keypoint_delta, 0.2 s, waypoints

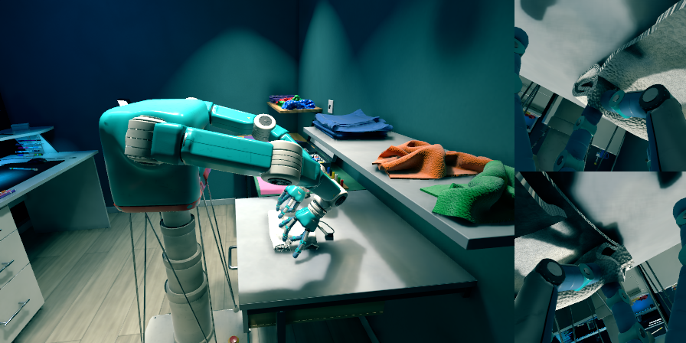R 85 513 772, -68 74 -5, -71 -67 -24, 2, tips 0 -8 120, 75 0 121, 0 8 125, -75 0 122. L 76 514 987, -67 74 -5, 74 66 -13, 1, tips 0 10 119, 75 0 122, 0 -4 125, -76 0 122. Base. Camera 1298, -1 33 94, 100 3 0

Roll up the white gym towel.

R500494498512508500517516502t500518487i502500499m500464465r498500499 L499494499511507505516515504t500483488i504500499m500534465r498500499 B500500500
